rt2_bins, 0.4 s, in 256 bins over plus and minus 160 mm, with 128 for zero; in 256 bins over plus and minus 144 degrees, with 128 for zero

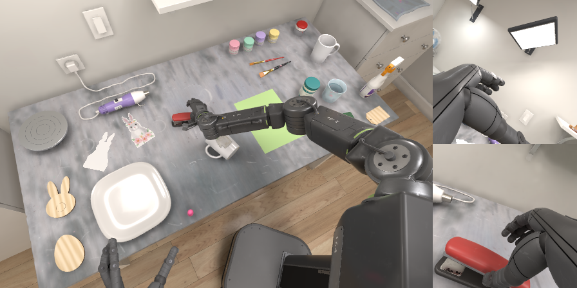R 602 -446 79, 42 -12 -90, 38 -88 29, 56, tips 13 5 105, 18 74 105, 3 72 105, -10 73 102, -23 71 92. L 471 60 484, 23 -97 -8, -94 -20 -27, 81, tips 13 10 103, 18 -89 104, 3 -89 105, -11 -90 102, -24 -88 86. Camera 379 40 913, 8 -42 -90, -95 -31 6

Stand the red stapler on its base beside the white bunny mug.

0 132 127 109 128 128 128 116 128 130 128 128 122 128 128 122 128 128 122 128 128 123 128 128 128 128 128 128 128 0 128 128 128 128 128 128 128 128 128 128 128 128 128 128 128
